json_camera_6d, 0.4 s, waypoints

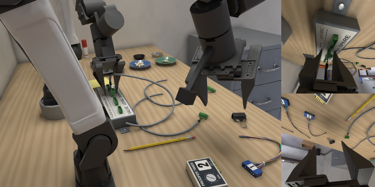R 169 17 446, 42 67 62, -80 -4 59, 75. L -93 -8 677, 20 98 -6, 94 -18 28, 33. Camera 1103, -5 -89 -45
{"right": {"position": [0.169, 0.017, 0.446], "rotation": [-0.420, 0.745, -0.519, -0.804, -0.040, 0.593], "gripper": 0.075}, "left": {"position": [-0.093, -0.008, 0.677], "rotation": [-0.260, 0.110, 0.959, 0.944, -0.179, 0.277], "gripper": 0.033}}

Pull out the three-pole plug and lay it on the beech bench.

{"right": {"position": [0.169, 0.017, 0.446], "rotation": [-0.419, 0.745, -0.519, -0.804, -0.040, 0.593], "gripper": 0.075}, "left": {"position": [-0.089, -0.013, 0.673], "rotation": [-0.249, 0.125, 0.960, 0.946, -0.182, 0.269], "gripper": 0.030}}
